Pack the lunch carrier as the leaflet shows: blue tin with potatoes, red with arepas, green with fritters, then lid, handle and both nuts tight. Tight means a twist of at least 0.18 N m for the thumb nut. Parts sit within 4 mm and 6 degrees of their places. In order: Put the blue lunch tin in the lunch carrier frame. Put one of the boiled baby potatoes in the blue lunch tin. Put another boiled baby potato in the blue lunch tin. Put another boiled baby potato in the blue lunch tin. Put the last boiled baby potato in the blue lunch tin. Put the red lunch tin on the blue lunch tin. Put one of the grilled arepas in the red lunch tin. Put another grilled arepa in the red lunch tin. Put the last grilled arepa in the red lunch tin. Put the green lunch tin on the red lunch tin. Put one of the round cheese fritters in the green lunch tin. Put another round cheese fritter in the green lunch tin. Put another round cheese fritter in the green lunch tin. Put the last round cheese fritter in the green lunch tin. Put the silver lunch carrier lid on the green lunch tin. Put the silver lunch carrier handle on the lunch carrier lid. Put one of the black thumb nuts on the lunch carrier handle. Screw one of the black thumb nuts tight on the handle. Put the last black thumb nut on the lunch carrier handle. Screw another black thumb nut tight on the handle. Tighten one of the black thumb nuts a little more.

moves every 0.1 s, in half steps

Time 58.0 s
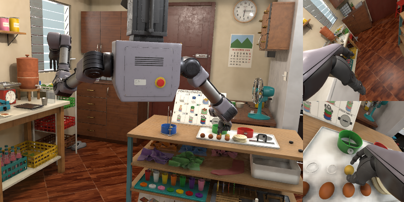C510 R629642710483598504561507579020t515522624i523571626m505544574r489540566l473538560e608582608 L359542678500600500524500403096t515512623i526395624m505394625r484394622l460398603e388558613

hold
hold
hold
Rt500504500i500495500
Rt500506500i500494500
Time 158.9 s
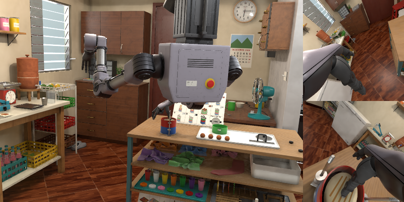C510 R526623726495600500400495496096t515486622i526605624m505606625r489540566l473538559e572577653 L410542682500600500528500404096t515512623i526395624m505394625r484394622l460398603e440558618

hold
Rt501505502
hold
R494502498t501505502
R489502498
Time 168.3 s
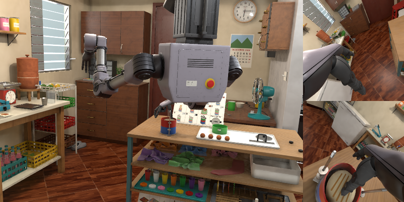C510 R531621727494600500400494496096t515488623i526605624m505606625r489540566l473538559e575578654 L410542682500600500528500404096t515512623i526395624m505394625r484394622l460398603e440558618

R509522501
hold
R498506499
R498506496
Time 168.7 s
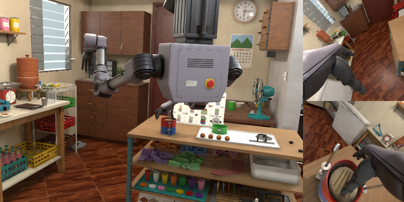C510 R532623728495600500400495496096t516487623i526605624m505606625r489540566l473538559e576577654 L410542682500600500528500404096t515512623i526395624m505394625r484394622l460398603e440558618

R495506497t499501500
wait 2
Rt500503501
hold
Rt500504502
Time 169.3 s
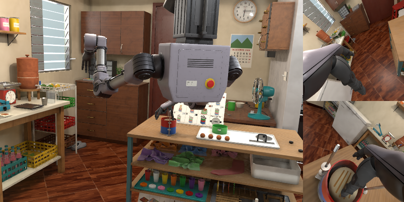C510 R531623727495600500400495496096t515486622i526605624m505606625r489540566l473538559e575577654 L410542682500600500528500404096t515512623i526395624m505394625r484394622l460398603e440558618

hold
Rt500505502
R498504496
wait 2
R497504498t501505502
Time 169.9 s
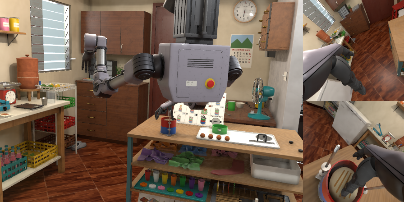C510 R531623727495600500400495496096t514487623i526605624m505606625r489540566l473538559e575578654 L410542682500600500528500404096t515512623i526395624m505394625r484394622l460398603e440558618

hold
hold
hold
R495504497t501505502
hold
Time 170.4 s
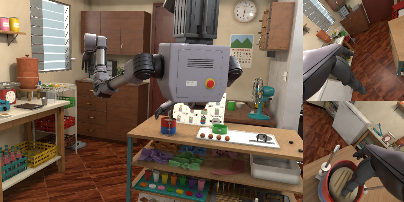C510 R531623727495600500400495496096t515487623i526605624m505606625r489540566l473538559e575578654 L410542682500600500528500404096t515512623i526395624m505394625r484394622l460398603e440558618

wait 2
Rt501506502
hold
R495506497
hold
Rt502506502
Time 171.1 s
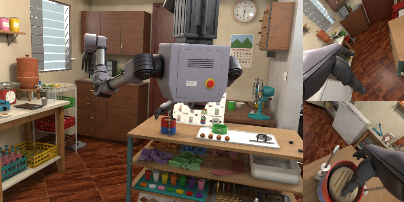C510 R531623727496600500400496496096t515487623i526605624m505606625r489540566l473538559e575577654 L410542682500600500528500404096t515512623i526395624m505394625r484394622l460398603e440558618

R496504495
hold
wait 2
R495506497
hold
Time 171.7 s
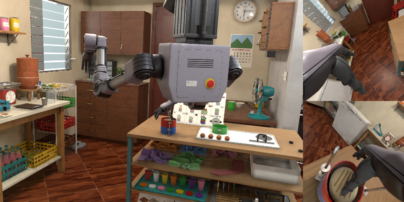C510 R530623727495600500400495496096t515488623i526605624m505606625r489540566l473538559e575578654 L410542682500600500528500404096t515512623i526395624m505394625r484394622l460398603e440558618

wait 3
R495504497
hold
hold
R496506495
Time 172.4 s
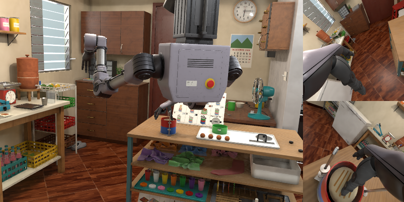C510 R530623727495600500400495496096t515488623i526605624m505606625r489540566l473538559e574577654 L410542682500600500528500404096t515512623i526395624m505394625r484394622l460398603e440558618

Rt501505501
hold
hold
hold
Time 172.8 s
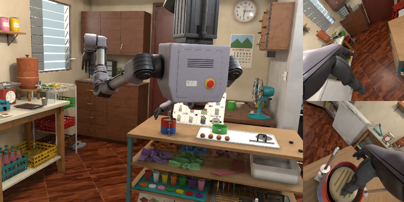C510 R530623727495600500400495496096t515488623i526605624m505606625r489540566l473538559e574578653 L410542682500600500528500404096t515512623i526395624m505394625r484394622l460398603e440558618

hold
Rt501505502
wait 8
R497506498
hold
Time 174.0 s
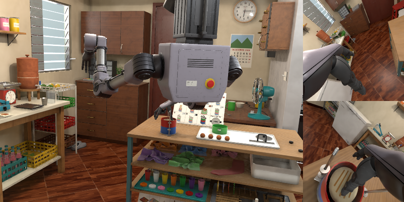C510 R530623727495600500400495496096t515488623i526605624m505606625r489540566l473538559e574578653 L410542682500600500528500404096t515512623i526395624m505394625r484394622l460398603e440558618

hold
R496506495
hold
Rt500505501
hold
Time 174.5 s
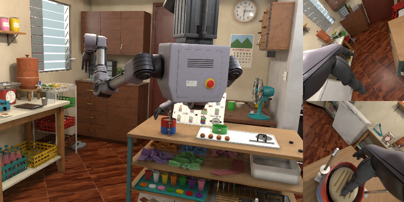C510 R529623727495600500400495496096t515487623i526605624m505606625r489540566l473538559e574578653 L410542682500600500528500404096t515512623i526395624m505394625r484394622l460398603e440558618

hold
Rt501506502
hold
R497504498
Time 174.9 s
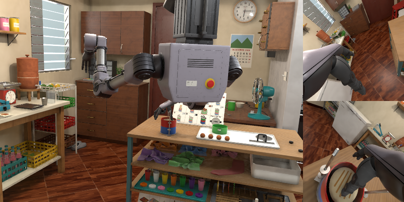C510 R529623727495600500400495496096t515487623i526605624m505606625r489540566l473538559e574578653 L410542682500600500528500404096t515512623i526395624m505394625r484394622l460398603e440558618

hold
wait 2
R495506497t502506502
hold
Rt501507502
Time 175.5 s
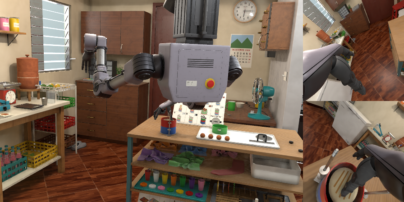C510 R529623727495600500400495496096t515487623i526605624m505606625r489540566l473538559e574577653 L410542682500600500528500404096t515512623i526395624m505394625r484394622l460398603e440558618

hold
R499504497
R499500497t501507502
R502486497
R502472497
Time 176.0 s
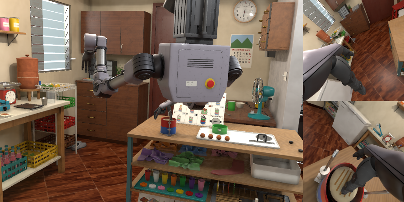C510 R529622726495600500400495495096t516492624i526605624m505606625r489540566l473538559e574578653 L410542682500600500528500404096t515512623i526395624m505394625r484394622l460398603e440558618

R507464497t501500500
R508468496t500495499
R508480496500500500500t499494498
Rt499496499
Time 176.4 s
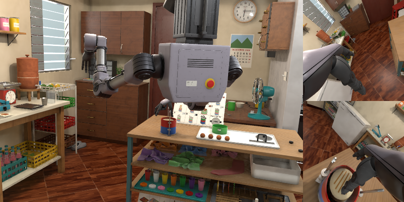C510 R531616725495600500400495496096t516489623i526605624m505606625r489540566l473538559e574579653 L410542682500600500528500404096t515512623i526395624m505394625r484394622l460398603e440558618

hold
hold
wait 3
R509502504501500506500
R518506505499500512500
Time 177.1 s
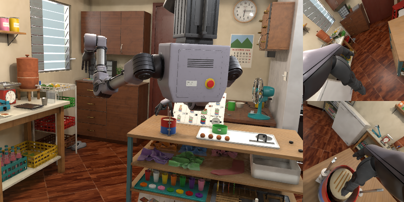C510 R531615726493600500400493496096t515488623i526605624m505606625r489540566l473538559e575579653 L410542682500600500528500404096t515512623i526395624m505394625r484394622l460398603e440558618

R527512506498500513500
R525516505498502513500
R517518504500502510500
R506520502
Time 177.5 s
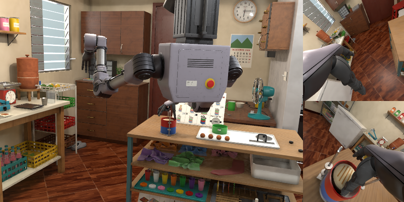C510 R536618727485599500401485496096t515488623i526605624m505606625r489540566l473538559e582582653 L410542682500600500528500404096t515512623i526395624m505394625r484394622l460398603e440558618

R500522500500500500500
R501522498499500497500
R501518498499500494500
R500516500501500496500
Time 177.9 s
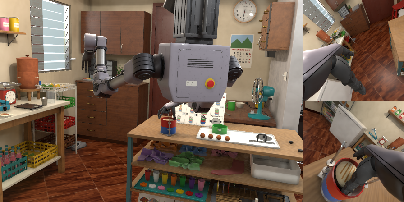C510 R536623727486599499401486496096t515488623i526605624m505606625r489540566l473538559e581582653 L410542682500600500528500404096t515512623i526395624m505394625r484394622l460398603e440558618

R500514500501500496500
R500512500
hold
R500502500501500503500t500498499
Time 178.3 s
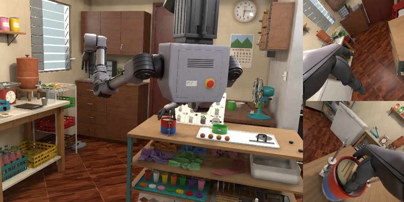C510 R536625727488599499401488496096t515489623i526605624m505606625r489540566l473538559e581581653 L410542682500600500528500404096t515512623i526395624m505394625r484394622l460398603e440558618

R498498499500500507500
R498494499500500514500
R497492501499500519500
R500492500499500519500
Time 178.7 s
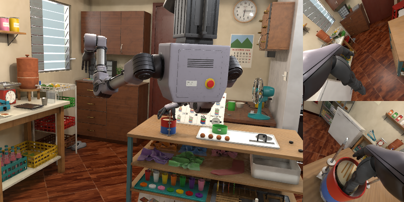C510 R535624727479598499402479496096t515486622i526605624m505606625r489540566l473538559e583583652 L410542682500600500528500404096t515512623i526395624m505394625r484394622l460398603e440558618

R497494501499500512500
Rt501502501
R500498500499500494500
R504496501501500488500t501503501
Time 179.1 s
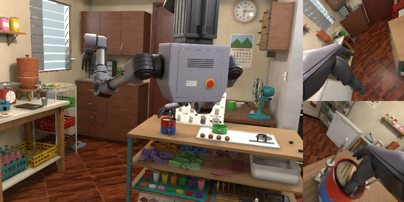C510 R535623727476597499403476496096t515486622i526605624m505606625r489540566l473538559e585583653 L410542682500600500528500404096t515512623i526395624m505394625r484394622l460398603e440558618

R502496501502500489500t500502500
Rt500501500
hold
hold
hold
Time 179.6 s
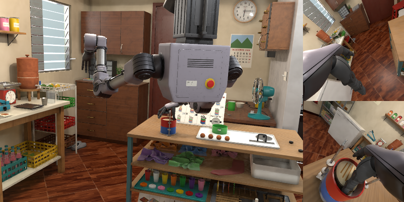C510 R535623727481598500402481496096t516488623i526605624m505606625r489540566l473538559e583582652 L410542682500600500528500404096t515512623i526395624m505394625r484394622l460398603e440558618

R500506500498500492500
R502512501500500486500
R499512502501500488500
R500512500
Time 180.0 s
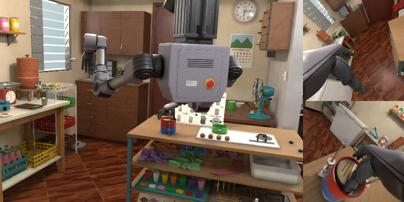C510 R536624727487599500401487496096t516489623i526605624m505606625r489540566l473538559e581581653 L410542682500600500528500404096t515512623i526395624m505394625r484394622l460398603e440558618

Rt499499500
hold
R500498500500500507500
R497494501499500516500t500498499
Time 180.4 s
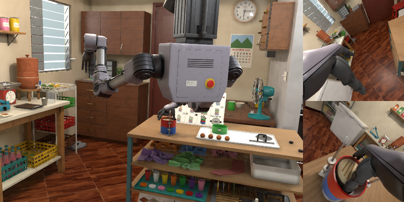C510 R535625727486599500401486496096t515488623i526605624m505606625r489540566l473538559e581582653 L410542682500600500528500404096t515512623i526395624m505394625r484394622l460398603e440558618

R497494501499500519500
R497494501500500514500
R500498500499500509500t500502500
R500500500499500502500
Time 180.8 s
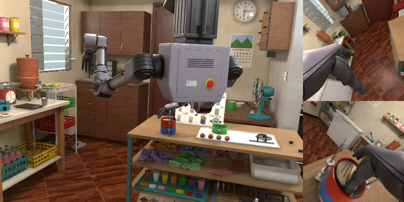C510 R535624727476597499403476496096t515485621i526605624m505606625r489540566l473538559e584583653 L410542682500600500528500404096t515512623i526395624m505394625r484394622l460398603e440558618

R503508499501500488500
R503514499502500479500t500501500
R500516500501500484500t500497499
R500516500500500490500
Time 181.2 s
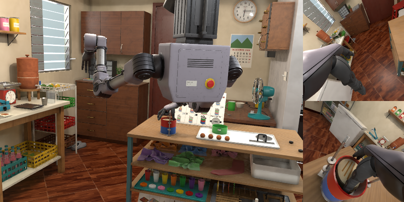C510 R535626727486599500401486496096t515487622i526605624m505606625r489540566l473538559e581581653 L410542682500600500528500404096t515512623i526395624m505394625r484394622l460398603e440558618

R503514499
R504514498
hold
R504510498501500503500
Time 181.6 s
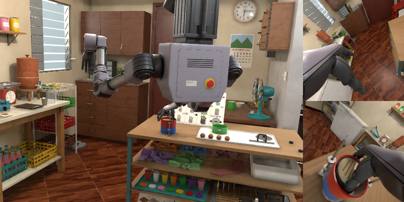C510 R535627727488599500401488496096t515487622i526605624m505606625r489540566l473538559e580581653 L410542682500600500528500404096t515512623i526395624m505394625r484394622l460398603e440558618

R502506497500500510500
R502502497499500519500
R502498497499500523500t500498499
R502498497497500522500
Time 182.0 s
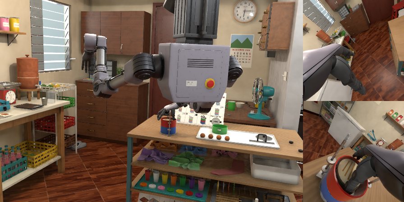C510 R535626727479598500402479496096t515485621i526605624m505606625r489540566l473538559e584582653 L410542682500600500528500404096t515512623i526395624m505394625r484394622l460398603e440558618

R501500496497500515500
hold
R501502498501500496500
R501500498501500488500
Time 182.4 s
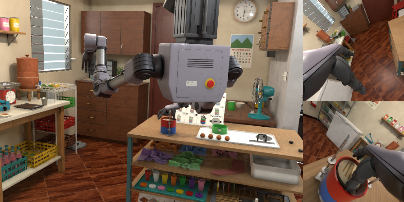C510 R535625727475597499403475496096t514485621i526605624m505606625r489540566l473538559e585583653 L410542682500600500528500404096t515512623i526395624m505394625r484394622l460398603e440558618

R500488500501500488500t502499500
R500478500500500493500
R500470500501500496500
R498472499501500496500
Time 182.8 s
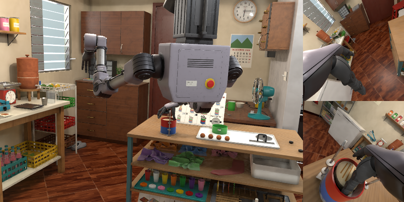C510 R535622727481598499402481496096t515486622i526605624m505606625r489540566l473538559e583582653 L410542682500600500528500404096t515512623i526395624m505394625r484394622l460398603e440558618

R496470499500500493500
R489472498498500492500
R483480496501500488500t500499500
R479490495500500486500t500503502
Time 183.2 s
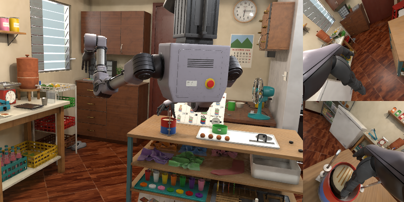C510 R533617726487599500401487496096t516484621i526605624m505606625r489540566l473538559e579581653 L410542682500600500528500404096t515512623i526395624m505394625r484394622l460398603e440558618

R479496495502500487500
R485498497500500490500
R492500497
R497498501501500498500
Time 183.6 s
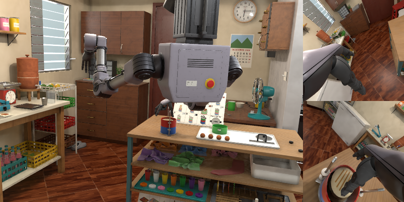C510 R530616726494600499400494496096t516487623i526605624m505606625r489540566l473538559e574579653 L410542682500600500528500404096t515512623i526395624m505394625r484394622l460398603e440558618

hold
hold
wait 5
R501502498
hold
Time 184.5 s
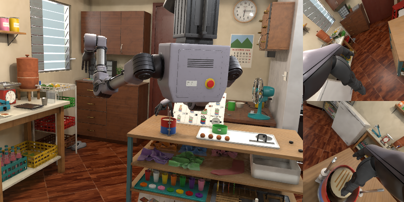C510 R530616725494600500400494496096t516487623i526605624m505606625r489540566l473538559e574579652 L410542682500600500528500404096t515512623i526395624m505394625r484394622l460398603e440558618

hold
hold
R489518505
R481536506
R483538503
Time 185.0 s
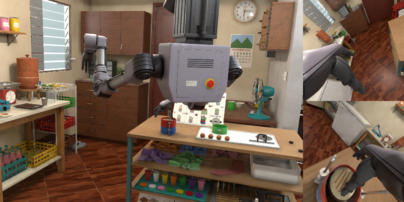C510 R529620726494600500400494496096t516487623i526605624m505606625r489540566l473538559e574578653 L410542682500600500528500404096t515512623i526395624m505394625r484394622l460398603e440558618

R494528501
R499518502
R500508500t499501500
R504506498
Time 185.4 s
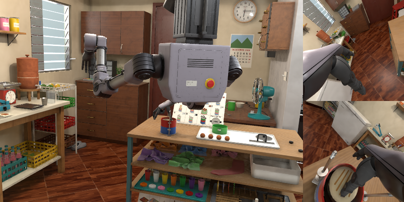C510 R528623727495600500400495496096t516486622i526605624m505606625r489540566l473538559e573577653 L410542682500600500528500404096t515512623i526395624m505394625r484394622l460398603e440558618

Rt499503501
R506506499t499503501
hold
R504506498
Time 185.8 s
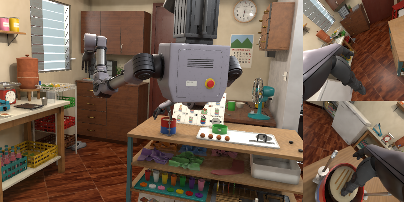C510 R528623727495600501400495496096t516487623i526605624m505606625r489540566l473538559e573578653 L410542682500600500528500404096t515512623i526395624m505394625r484394622l460398603e440558618

hold
R504506498499500502500
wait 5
R504506498
hold
hold
hold
R504506498
hold
hold
hold
hold
R506506499
